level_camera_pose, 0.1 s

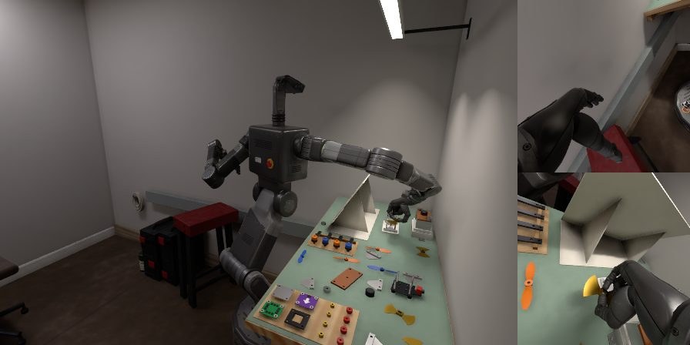R 609 521 1129, 0 100 0, -42 0 91, 3, tips 18 33 106, 18 58 108, 6 45 63, -10 42 57, -22 41 51. L -182 478 1781, 0 100 0, -83 0 -56, 96, tips 15 12 123, 21 -106 124, 4 -106 125, -13 -107 122, -28 -104 102. Base. Camera 1463, 0 25 97, 100 0 0
R652630532500600500458500591003t500500500i500500500m500500500r500500500l500500500 L454619695500600500417500444096t500500500i500500500m500500500r500500500l500500500 B500500500

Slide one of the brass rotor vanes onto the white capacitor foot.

R657629550500600500428500569000t500505497i501493497l500501499 L454620695500600500417500444096
